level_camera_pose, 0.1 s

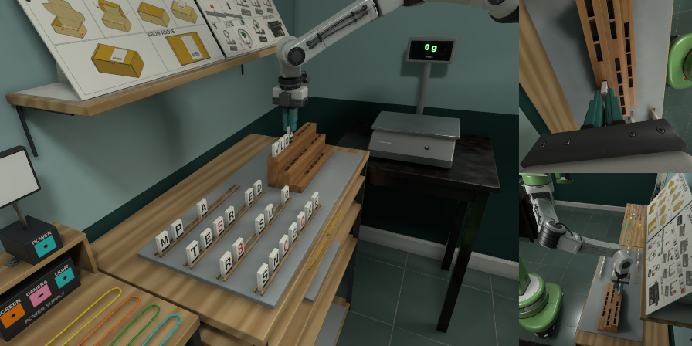R 80 359 1000, 0 100 0, 89 0 -46, 9. Base. Camera 520, -2 46 89, 100 4 0
R520590500500600500589500454009 B500500500

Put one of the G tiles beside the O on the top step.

R520590500500600500589500454000
